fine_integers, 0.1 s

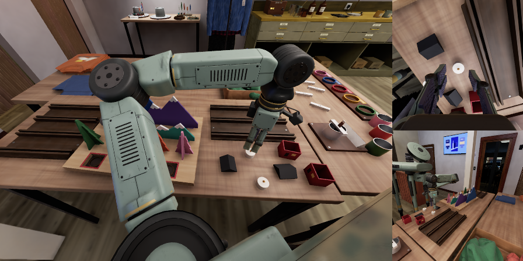R 433 -327 937, 0 1 -100, 65 -76 -1, 49. Base. Camera 230 -32 1308, 63 -27 -73, -39 -92 0
43279,-32688,93666,-29370,-10950,-35,4901,0,0,0

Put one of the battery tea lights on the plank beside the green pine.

42972,-33600,91887,-29204,-11729,-48,4900,-2,4,1
